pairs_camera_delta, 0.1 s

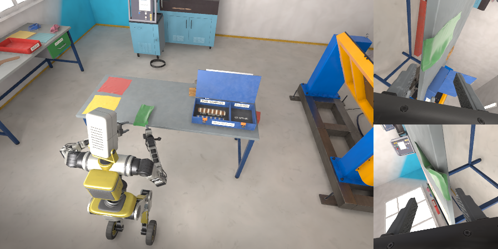R -346 46 1783, -33 -51 80, -7 86 51, 68. L -512 15 1776, 59 -30 75, 8 -90 -42, 67. Base. Camera 1386, 2 -68 -73

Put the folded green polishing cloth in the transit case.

R: position x=-7 y=+1 z=+12 rotation rx=+3.8 ry=+0.5 rz=-0.4 | L: position x=+5 y=+4 z=+18 rotation rx=+5.3 ry=+0.3 rz=-0.8 | base forward=+0 left=+0 turn_left=+0.0
